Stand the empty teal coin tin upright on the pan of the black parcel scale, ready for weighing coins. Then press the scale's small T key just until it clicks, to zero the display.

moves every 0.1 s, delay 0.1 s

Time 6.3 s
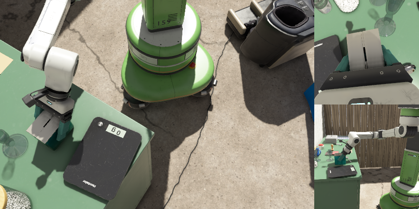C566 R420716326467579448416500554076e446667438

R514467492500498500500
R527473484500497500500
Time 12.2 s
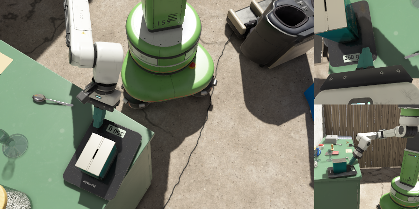C566 R456721331478582448408500539000e448668442

R500505500
R500504500
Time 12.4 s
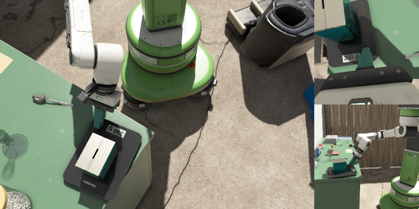C566 R456722331478582448408500539000e448668442

R500504500
hold
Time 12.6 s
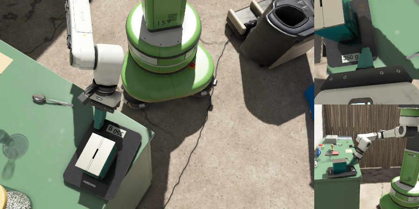C566 R456723331478582448408500539000e448669442

hold
hold
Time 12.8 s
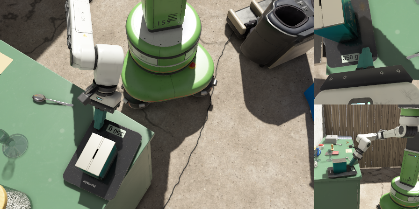C566 R456723331478582448408500539000e448669442

R500491501
R501480502501500500540
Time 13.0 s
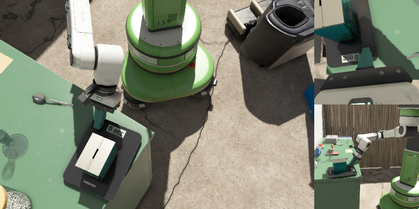C566 R456722331478582448408500539000e448668442

R503471507500500500540e496478505
R505469512500499500540e499478510
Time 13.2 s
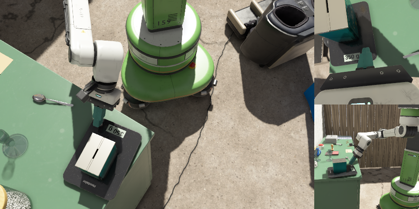C566 R456716332478582448408500539000e447664443

R506468516500500500540e501479514
R507469517500500500540e502478516
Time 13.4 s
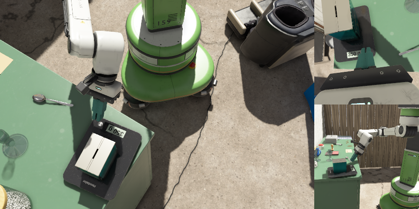C566 R457709336478582448408500539012e447660446

R508470518500500500540e504480515
R508470518500500500540e505480516
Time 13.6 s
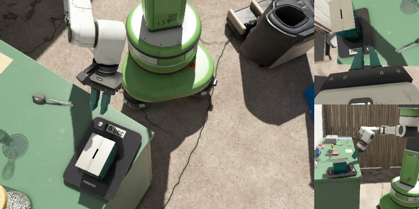C566 R459703340478582448408500539030e448655449

R508470518500500500540
R507471517500500500540
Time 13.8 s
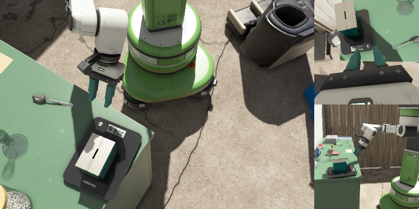C566 R461697343478582448408500539048e449651453

R506474515500500500540
R505477513500500500537
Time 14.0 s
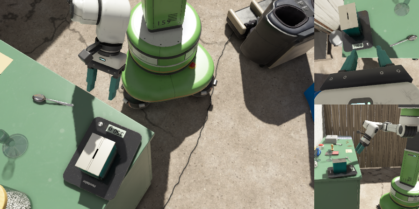C566 R462691347477582448408500539066e451647456

R504483509
R503489506
